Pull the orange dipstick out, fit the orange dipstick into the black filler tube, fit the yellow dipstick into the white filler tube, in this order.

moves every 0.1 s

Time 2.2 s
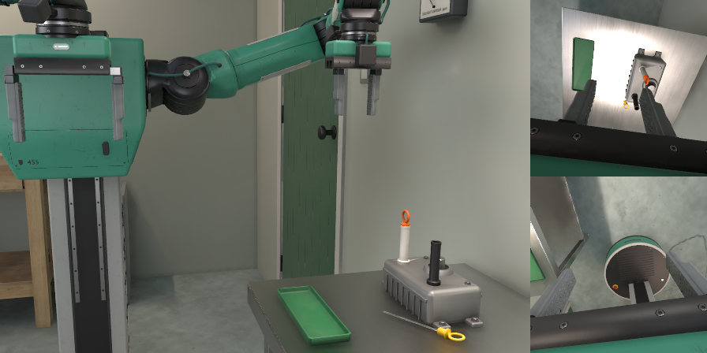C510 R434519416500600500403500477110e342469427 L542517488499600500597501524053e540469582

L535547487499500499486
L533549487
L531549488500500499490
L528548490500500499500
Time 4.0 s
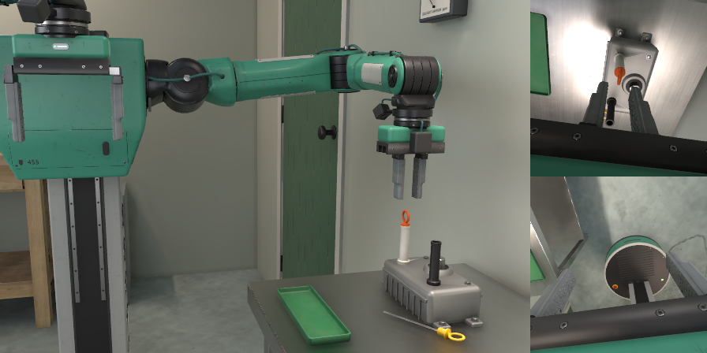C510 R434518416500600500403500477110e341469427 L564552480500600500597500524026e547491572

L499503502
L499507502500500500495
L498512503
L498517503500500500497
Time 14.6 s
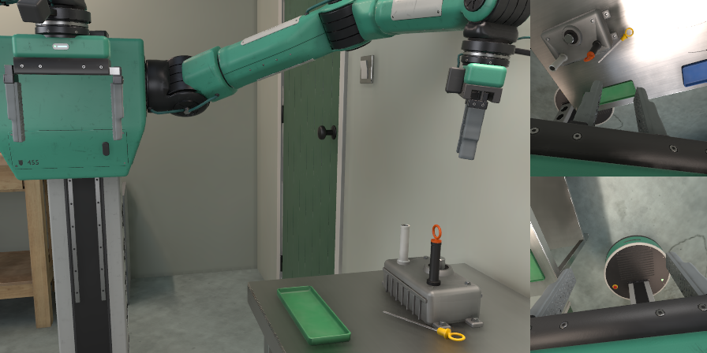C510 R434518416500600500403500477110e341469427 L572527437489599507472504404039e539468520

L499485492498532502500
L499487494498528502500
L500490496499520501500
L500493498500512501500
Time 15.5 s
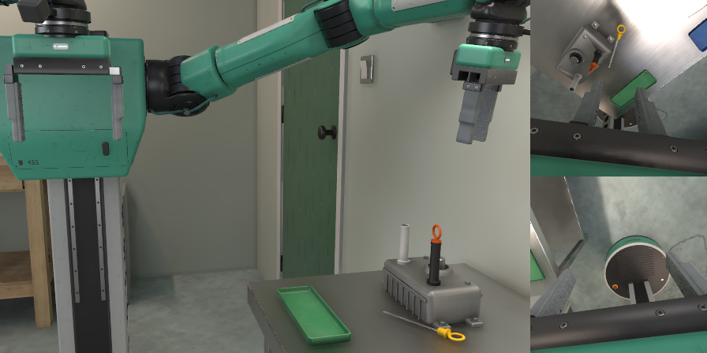C510 R434518416500600500403500477110e341469427 L573521434490599510432501427039e537467513

R498504501e502506500 L499503501e498505495
R498508501e502511500 L499507501e498510495
R499513501e503516500 L498512501e498515495
R499517501e503519500 L498516501e498519495
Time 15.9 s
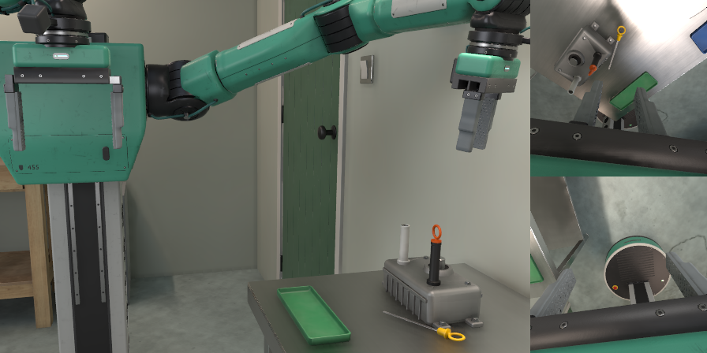C510 R434522416500600500403500477110e341472427 L573525434490599510432501427039e537471513

R499521501e502522500 L498520501e499522495
R498524500e502524499 L499524501e500524496
R498522501e502523499 L499522502e499523496
R499520501e502523500 L498519501e499522496
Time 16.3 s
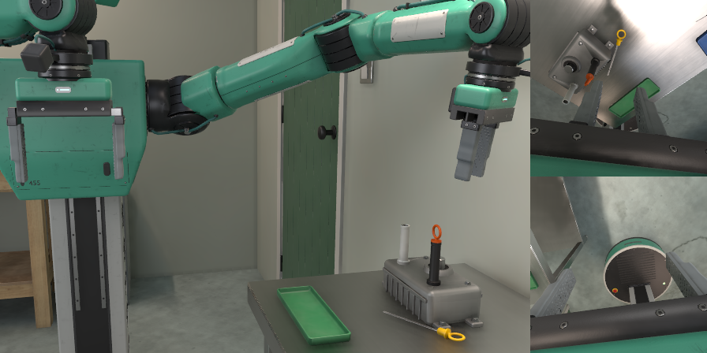C510 R434533416500600500403500477110e341482427 L573536434490599510432501427039e537480513

R499518501e503521500 L498517501e498521495
R498518501e502521500 L498518501e498521495
R498519501e502522500 L498518501e499522495
R499519501e502522500 L498518501e499522496
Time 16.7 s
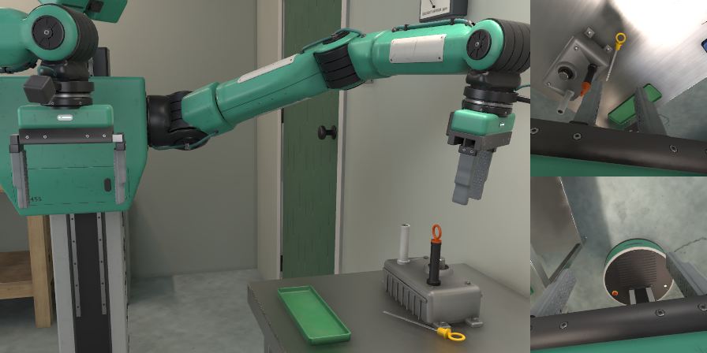C510 R434541416500600500403500477110e341491426 L573544434490599510432501427039e537489513

R499518501e503521500 L499517501e499521496
R499517501e502520500 L499517501e498520495
R498517501e502520500 L499517502e498520495
R498519501e502521500 L498518501e499521496
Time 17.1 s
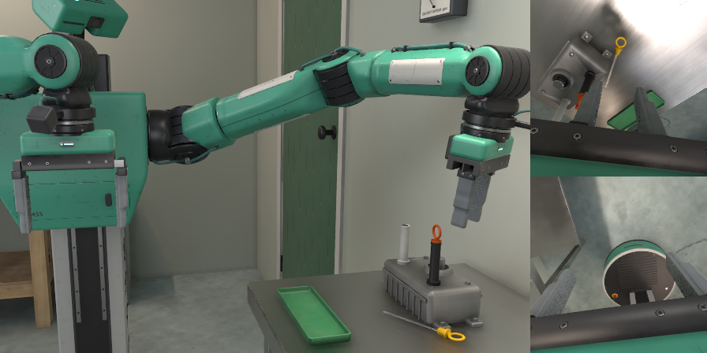C510 R434549416500600500403500477110e341499426 L573552434490599510432501427039e537497513

R499518501e503520500 L498517501e499521496
R499517501e503520500 L499516501e498520495
R499518501e502521500 L499517501e498521495
R499518501e502521500 L498517501e499521496
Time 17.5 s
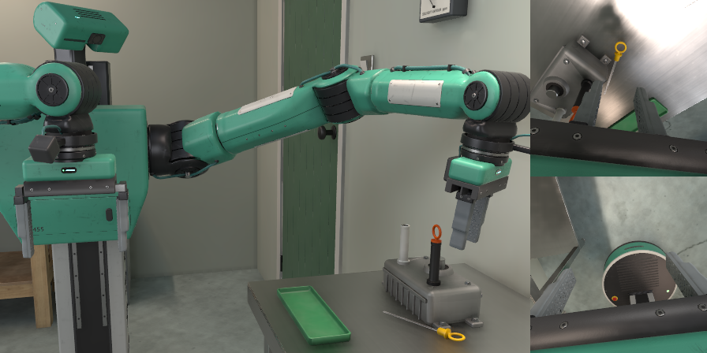C510 R434558416500600500403500477110e341507426 L573561434490599510432501427039e537506513

R499517501e502520500 L498517501e499520496
R499517501e502520500 L499517501e499520496
R499517501e502519500 L499516501e498520496
R499518501e502520500 L499517501e498520496
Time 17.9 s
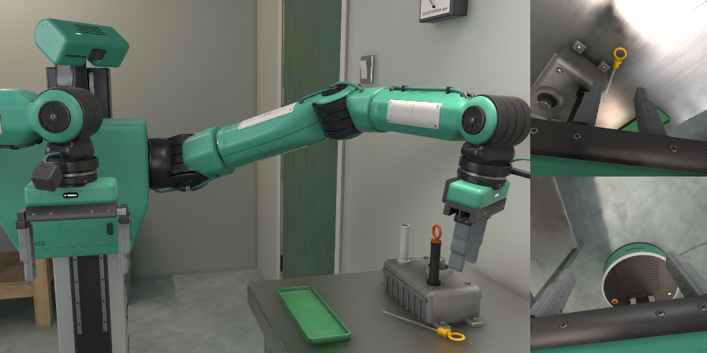C510 R434566416500600500403500477110e341515426 L573569434490599510432501427039e537514513

R498518501e502520500 L498517501e498520496
R498518500e502521500 L498518501e499521496
R499518500e502521500 L499518501e499522496
R499518501e502520500 L499517501e499521496
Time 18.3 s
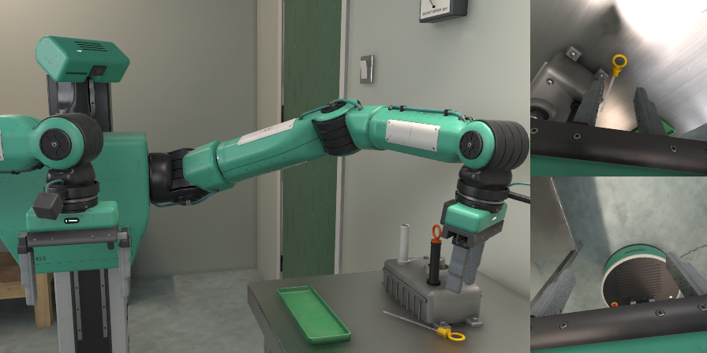C510 R434575416500600500403500477110e341524426 L573578434490599510432501427039e537522513

R499516501e502519500 L499516501e498520496
R499512501e502518501 L498512501e498519496
R499508501e503514501 L498507501e498515496
R499504501 L499503501e498508496
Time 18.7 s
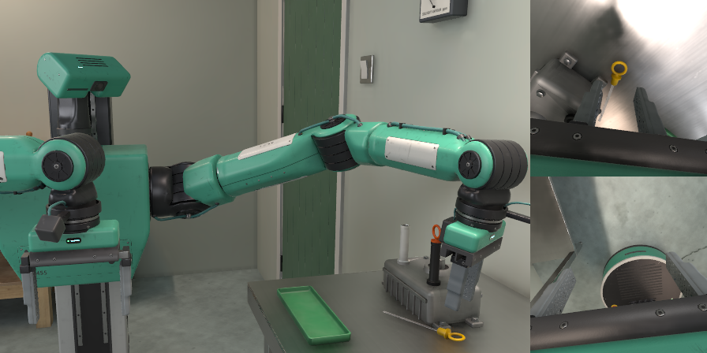C510 R434581416500600500403500477110e341531427 L573584434490599510432501427039e537529513

Le498502496
hold
hold
L498505501
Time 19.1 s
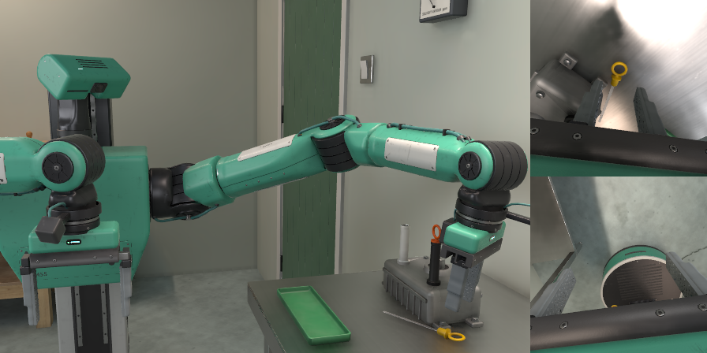C510 R434581416500600500403500477110e341531427 L573584434490599510432501427039e536529513

L498511502
L497520503
L496525504499499501497
L497523503
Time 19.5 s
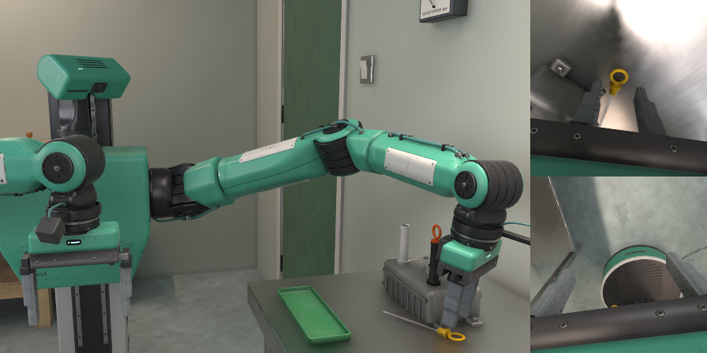C510 R434581416500600500403500477110e341531427 L572592434490599509432500427039e538532515

L498518502500500500500
L498512501
R498499500 L498509501
L499504501
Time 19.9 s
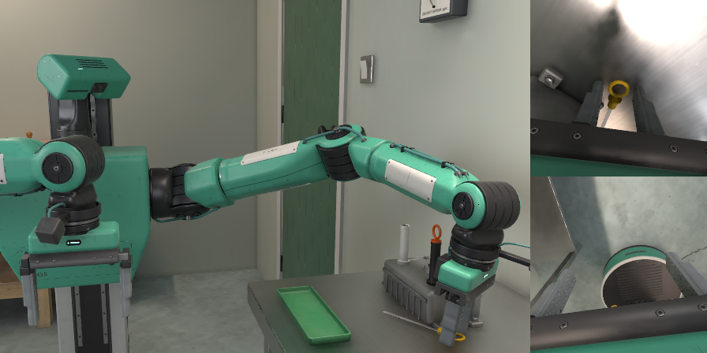C510 R434581416500600500403500477110e341531427 L572599435490599510432500427036e539535515

hold
hold
hold
L499499501500500500464
hold
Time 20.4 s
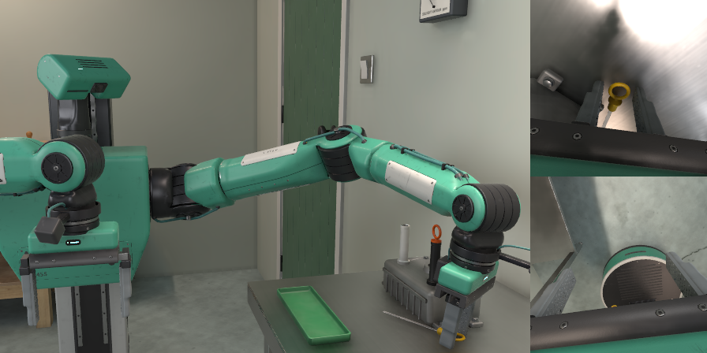C510 R434581416500600500403500477110e341531427 L572599435490599510432500427028e539535515

hold
hold
L498496501
L498490501
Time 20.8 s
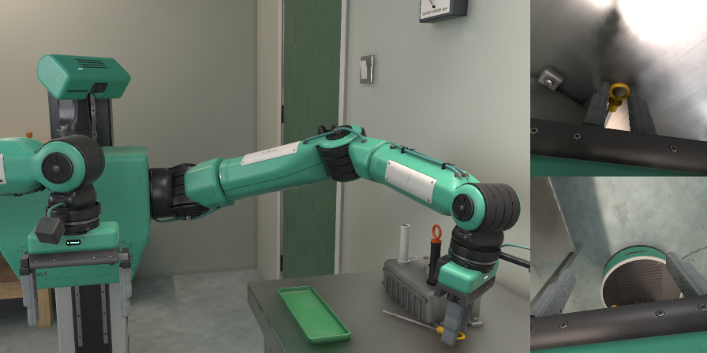C510 R434581416500600500403500477110e341531427 L572598435490599510432500427023e539535515

R499499501 L499480501
L499468501499500499500
L497457501496500497500
L495449503492500493500
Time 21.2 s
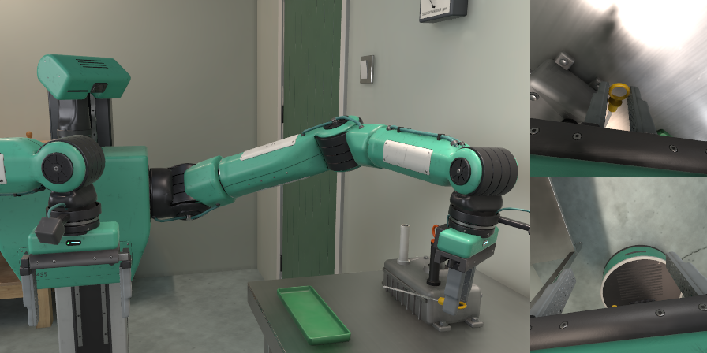C510 R434581416500600500403500477110e341531427 L571584435493600505432499427023e538530517

L494445506488500490500
L492444509484500487500
L491445513482500485500
L491446518480500485500
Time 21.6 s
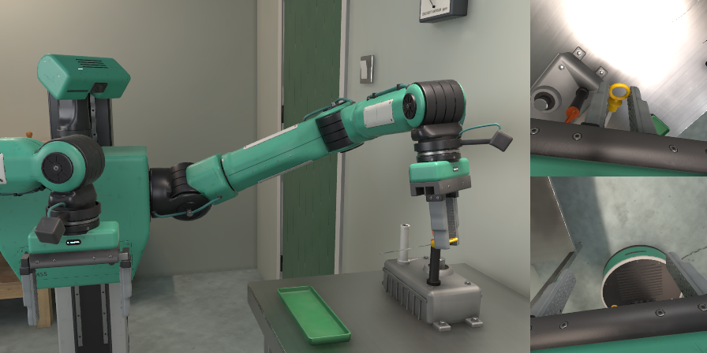C510 R434581416500600500403500477110e341531427 L568559439514597480431495428023e541523537

L491449523480500484500
L490451528479500483500
L490455533479500483500
L490460539479500483500
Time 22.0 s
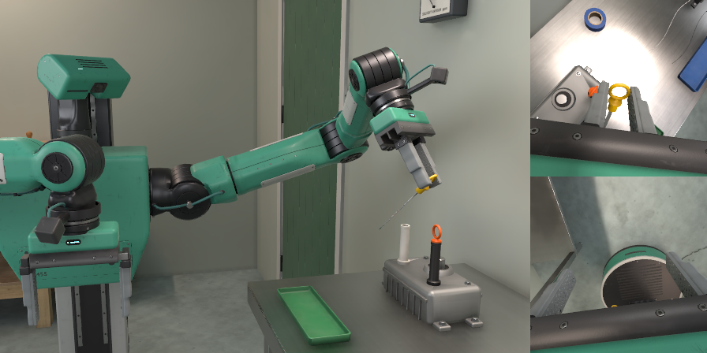C510 R434581416500600500403500477110e341531427 L564538452537579451429490430023e545532561

L491467544479500483500
L491474548479500483500
L492482551479500483500
L492489553480500484500e496593500
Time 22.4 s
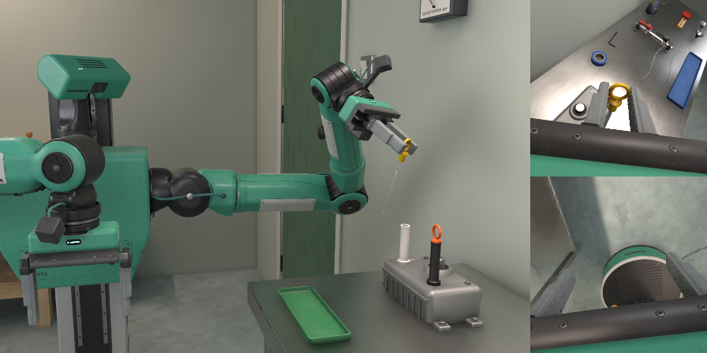C510 R434581416500600500403500477110e341531427 L561528474553547429426486435023e548567571

L493496551483499486500e489582497
L495501545486499488500
L496503534490500491500
L498503522494500494500
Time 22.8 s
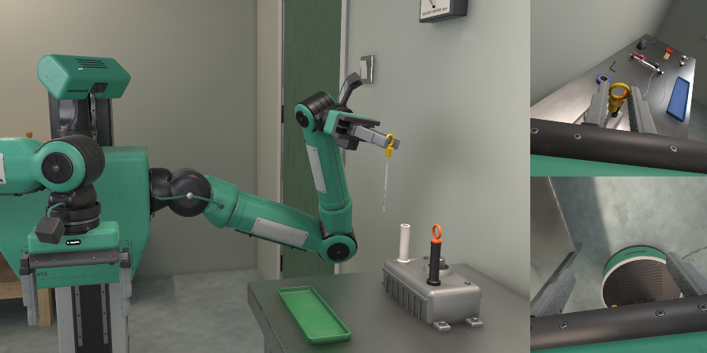C510 R434581416500600500403500477110e341531427 L558528491559523423424485437023e542598568

L499502511497500497500
L499501504
hold
L499499501
hold
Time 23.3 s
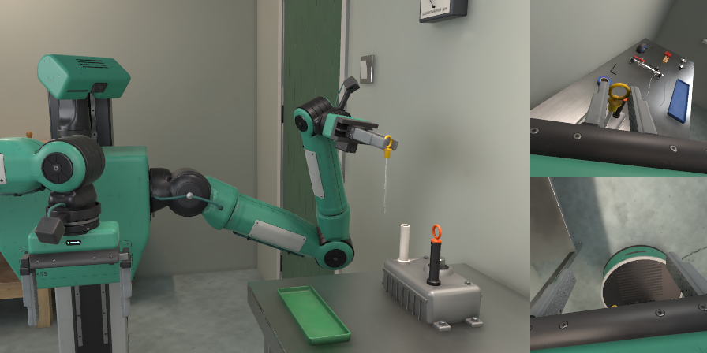C510 R434581416500600500403500477110e342531427 L558529493560520423424486437023e541603568

L500499498
L502499493
L506499486
L510500478
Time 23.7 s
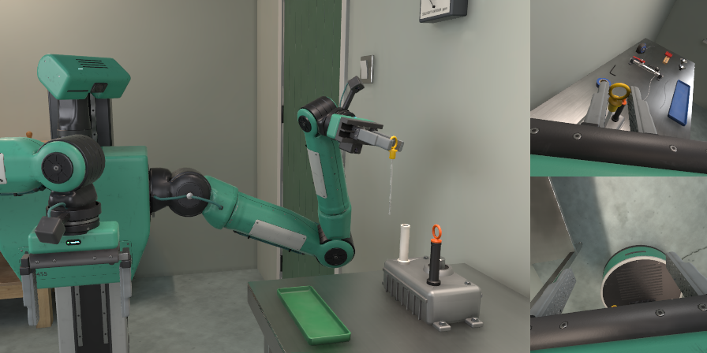C510 R434581416500600500403500477110e342531427 L561529488560521423424486437023e541601568

L511501475501500499500
L510501478
L506503486
L502508494
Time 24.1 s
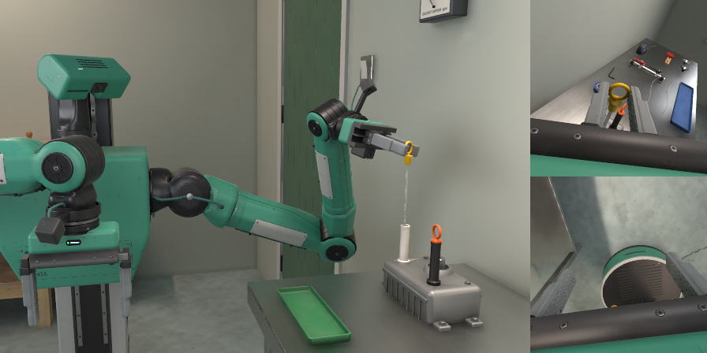C510 R434581416500600500403500477110e342531427 L565531480560521423424487437023e542598569

L499512499
L498515501
L498522501
L499532501
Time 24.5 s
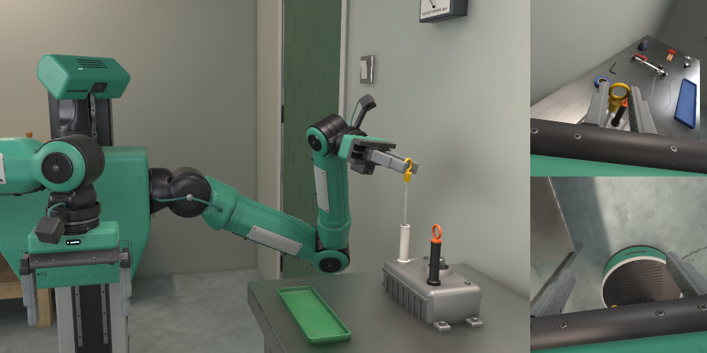C510 R434581416500600500403500477110e341531427 L565540480560521423424487437023e539606569

L499537500
L499537500
L498529501
L499519501
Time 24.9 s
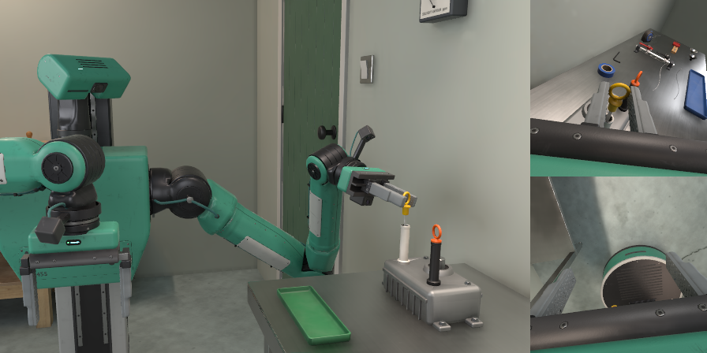C510 R434581416500600500403500477110e341531427 L565554480560521423424487437023e530620571

L499510501
hold
hold
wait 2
L499499500
